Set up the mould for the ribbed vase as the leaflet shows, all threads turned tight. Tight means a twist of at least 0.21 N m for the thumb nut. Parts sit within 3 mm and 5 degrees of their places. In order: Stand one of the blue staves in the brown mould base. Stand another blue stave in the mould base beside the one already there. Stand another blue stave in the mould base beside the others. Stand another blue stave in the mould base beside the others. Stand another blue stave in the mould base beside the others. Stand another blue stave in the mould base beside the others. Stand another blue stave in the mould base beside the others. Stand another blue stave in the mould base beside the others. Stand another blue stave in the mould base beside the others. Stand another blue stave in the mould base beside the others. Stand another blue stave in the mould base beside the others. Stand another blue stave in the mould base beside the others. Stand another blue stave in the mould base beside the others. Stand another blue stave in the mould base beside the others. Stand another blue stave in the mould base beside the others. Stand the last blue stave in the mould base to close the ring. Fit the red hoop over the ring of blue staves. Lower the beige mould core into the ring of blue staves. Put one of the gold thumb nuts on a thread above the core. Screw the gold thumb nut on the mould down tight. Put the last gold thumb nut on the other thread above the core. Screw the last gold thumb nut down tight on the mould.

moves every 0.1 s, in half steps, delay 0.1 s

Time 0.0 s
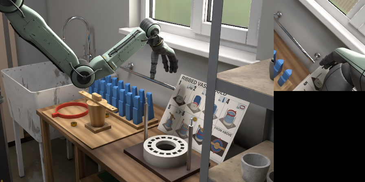C520 R532619651500600500559500581115t519487648i527625649m505626650r484626645e448605600

hold
Rm500498500
Ri497500500m500477498r500488501
Ri495500500m501448482r500451492
Ri493500499m502436455r502430465
Rm502455450r503441438
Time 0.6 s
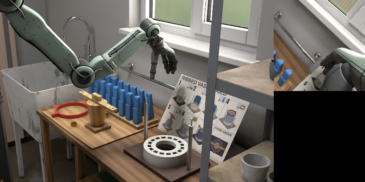C520 R532619651500600500559500581098t519487648i523624649m506584639r483591643e448605600

Rm502481465r503474446
Rm501496487r501495471
Rm500498492r500500491
Ri500501500m500500494
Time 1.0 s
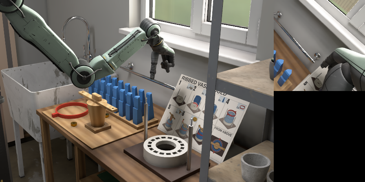C520 R532619651500600500559500581081t520487647i520621650m508553595r486548581e448605600

R494506501502502503500t500503501i500497500m500500496
R481516504506506506500t500507501i500493500
R469526507511508510500t500510501i500491500
R459534510515512514500t500511500i500491500
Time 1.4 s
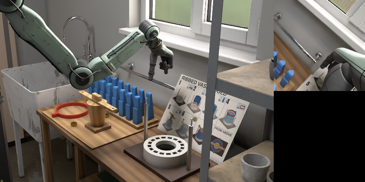C520 R529622652497600503561499579072t520492649i520615650m508553590r487548580e446606600

R450544513519516517500t500510500i500490500
R441552514523518519500t500510500i500490500
R438556513524518521500t500510500i500489500
R443554513523516519500t500511500i500489500
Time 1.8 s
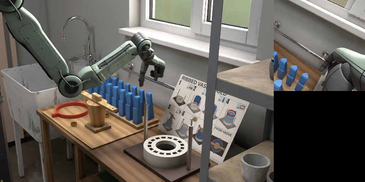C520 R517632656485597520571496571053t520505649i520602650m508553590r487548580e436614596

R452548512520514514500t500511500i500489500
R461544509516512511500t500510500i500489500
R474538506511508507500t500510500i500495500
R488530503506504503500t500510500i500495500
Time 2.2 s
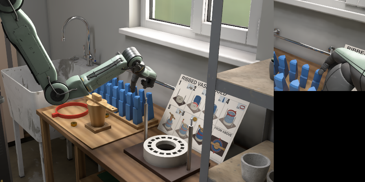C520 R507642659478591535578495563033t520519649i520588650m508553590r487548580e423620591

R496518500t500503499i500494499m500500499
R499508498t501515497i502480496m500500497r500501497
Rt499500500i500499500m500500501r500501500
Rt500500501i500502501m500500501r500500501
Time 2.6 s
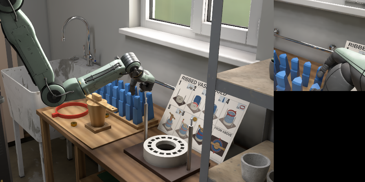C520 R506645659478590537578494562014t520531647i521575648m508553588r486549578e419622590

Ri498509502
R499508503
R500524504t500501500i499500500
R502536503t500505500i501496500
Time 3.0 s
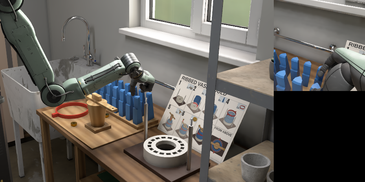C520 R506647659478590536578494562022t520527649i520583650m508553590r487548580e419622590

R500540500t500506500i501495500
R500536500t500505500i501495500
R500530500t500505500i500495500
R499518498t500504500i500495500
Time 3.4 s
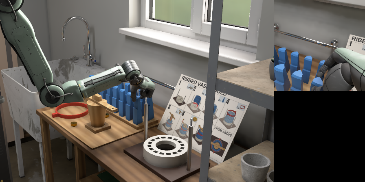C520 R506655660478590536578494562013t520533649i521578650m508552589r487548580e418622590

R499508498t499504500i500495500
R500502500t500504499i501495499
Rt501512496i502489496m500500497r500500497
Rt502520494i503482494m500500496r500500496
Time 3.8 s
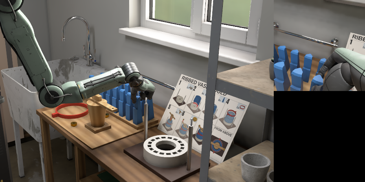C520 R506656659478590537578494562011t520534649i521575650m508553589r487548580e417622590

Rt502521494i503481494
Ri503481494m500500496r500500497
Rm500500496r500500497
Rm500500496r500500497
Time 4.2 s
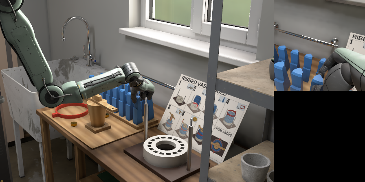C520 R506656660478590536578494562009t520536649i522575650m508553584r487549575e417622590

Rm500500496r500501497
R500494500m500500496r500501497
R500484500
R501476502m500500497r500501497
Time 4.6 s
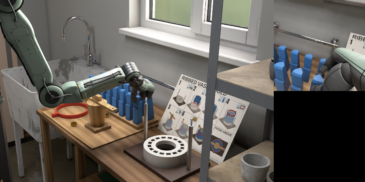C520 R506656660478590536578494562009t520536649i522575650m508553579r487549571e417622590

R500472500
R501470497498502501500m500501498r500501498
R504468495500504500500
R506474487500514500500r500501499
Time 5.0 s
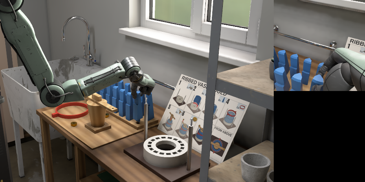C520 R506649659478591536579495561009t520536649i522575650m508553576r486551568e418622590

R514480476500526500500
R520484463500540500500
R526484454500550500500
R529486450500556500500
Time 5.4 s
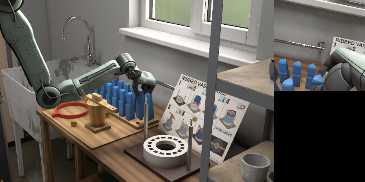C520 R510645653488591541591495540009t520536649i522575650m508554576r486551568e415623589

R531486449500558500500
R531488449498558501500
R532488448497560499500
R532490448497560499500
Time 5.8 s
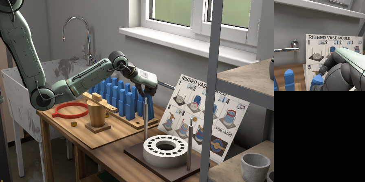C520 R518642642505590542600495498009t520536649i522575650m508554576r486551568e409625587

R531488449499560498500
R532488451499560498500
R530488452498560501500
R529490450498560501500
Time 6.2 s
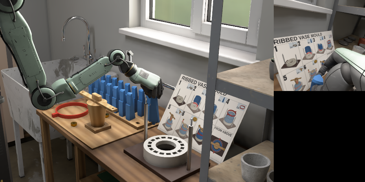C520 R525640630524590536589495454009t520536649i522575650m508554576r486551568e409624589

R526490450497560499500
R522492450497560499500
R517494450498560501500t503520494
R513498451498558501500
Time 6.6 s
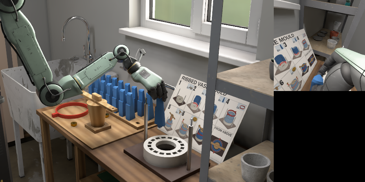C520 R531638618537590522559495420009t520536649i522575650m508554576r486551568e416622593

R511498452498556501500
R507498456498550501500
R505498465498542501500
R503500473497532499500
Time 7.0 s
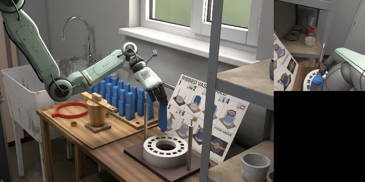C520 R533638607542590506524495403009t520536649i522575650m508554576r486551568e424619597

R502500480498522501500
R501500486500516500500
R501500490500510500500
R500500496498506501500
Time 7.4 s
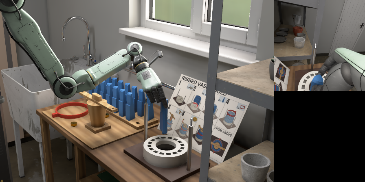C520 R534638603543590498508495400009t520536649i522575650m508554576r486551568e429617599

hold
Rt504520494
R500498500
R500498500
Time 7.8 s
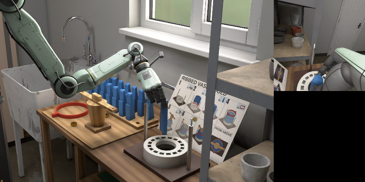C520 R534638603543590497506494400009t520536649i522575650m508554576r486551568e429616599

R500500500500502500500
R499504498503504501500
R499508498
R499508498500502500500
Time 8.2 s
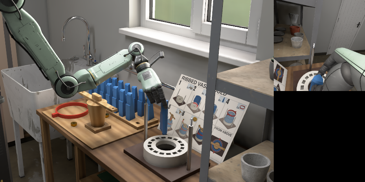C520 R534639602542591497504495400009t521536649i522575650m508554576r486551568e430616600

R498508501
R498510501
R500512500
R500510500
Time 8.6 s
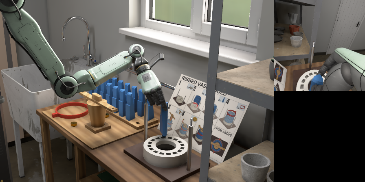C520 R534641602542591497503495400009t521536649i522575650m508554576r486551568e429616599

R500508500
R500510500
hold
R498510501
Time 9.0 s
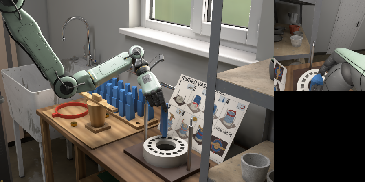C520 R534642602543590497503495400009t522536649i522575650m508554576r486551568e429616599

R500510500
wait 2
R500506500
R500498500
R500494500500500500500
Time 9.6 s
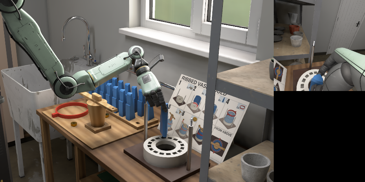C520 R534642602543590497503495400009t522536649i522575650m508554576r486551568e429616599

R500488500
R498488501
hold
hold
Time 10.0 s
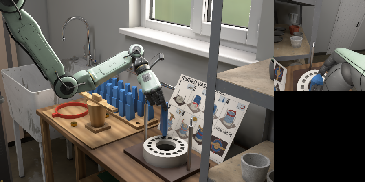C520 R534640602543590497503495400009t522536649i522575650m508554576r486551568e429616599

hold
R500500500498496501500
R499500498495492503500
R498502497497492502500
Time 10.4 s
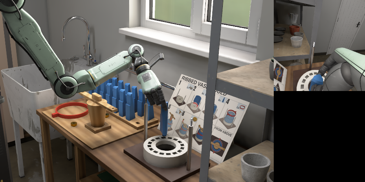C520 R534640602542590497505494400009t522536649i522575650m508554576r486551568e429616599

R499506498
R500508500499500498500
R500510500
R500510500t501520494
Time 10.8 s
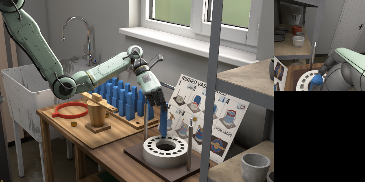C520 R533642602542591496508492401009t522536649i522575650m508554576r486551568e428617599

R500510500
hold
hold
hold
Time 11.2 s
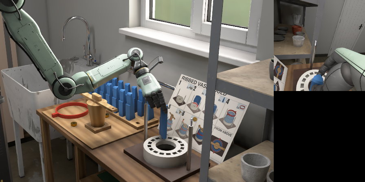C520 R534644602542591496508492401009t521536648i522575650m508554576r486551568e428617599

R498506501500502500500
R498512501501504502500t502515496i502485495
R498508501t500505499i500495499
R500502500t500499500i500501500
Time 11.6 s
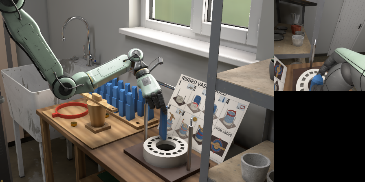C520 R533645602542591496506492400009t521536648i522575650m508554576r486551568e428617599

hold
Ri500501500
R500486500t500499500
R500472500t501497500i500502500
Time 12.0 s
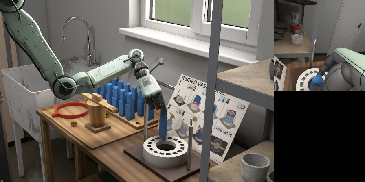C520 R533646602541591496506493400012t520534649i521577651m508554576r486551568e428617599

R500464500t500493500i499507500m500499503r500499503
R500464500500498500500m500498508r500498507
R499464498501488502500t499497500m500498509r500497508
R501466497500478504500m500500507r500498507
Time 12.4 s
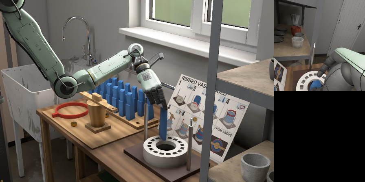C520 R533639602542591496507493400020t520528649i521583651m508552580r487550571e429616599

R501474497498466508500i499501499m500501505r500499505
R501484497497456511500m500500503
R502490496498448513500m500500503r500500502
R505492497498444513500
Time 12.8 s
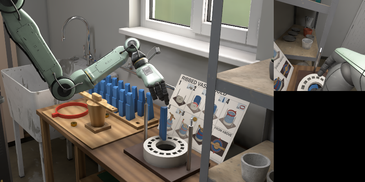C520 R533633602536593505531493405022t520528649i520585650m508552588r487548579e427618596

R505492497495442512500
R503494498493442511500
R503496498490442511500
R503498501490442511500
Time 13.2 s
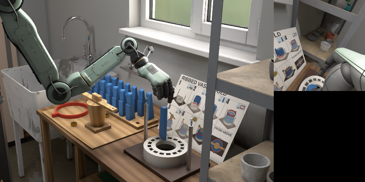C520 R534631602521597514569495428022t520528649i520585650m508552589r487548580e425620591

R503498501490442511500
R503496501491442508500
R503496501489442504500
R503498501486442504500
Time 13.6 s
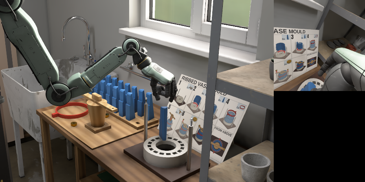C520 R534631602508599513594497466022t520528649i520585650m508552589r487548580e426619587

R501498502486442504500
R501498502486442504500
R501500502487444501500
R501498502486444499500
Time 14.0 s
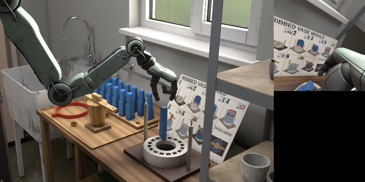C520 R534631602501600503600499510022t520528649i520585650m508552589r487548580e430618584

R498498501486442499500
R498498501486442496500
R498498501487442494500
R497500502489442493500
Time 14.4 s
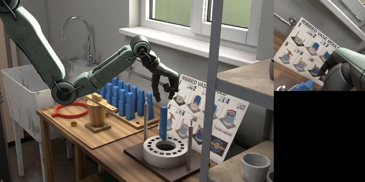C520 R534630602503600493586501552022t520528649i520585650m508552589r487548580e435616582

R497498502489442493500
R498498501490442492500
R497500499491442489500
R496502498491444489500
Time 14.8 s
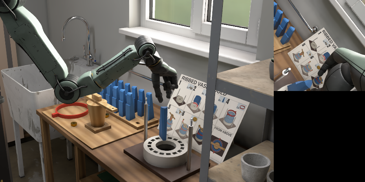C520 R534630602514598488555503584022t520528649i520585650m508552589r487548580e438614580

R496502498493446488500
R496504498496448489500
R497506499497454490500
R499510498498462492500
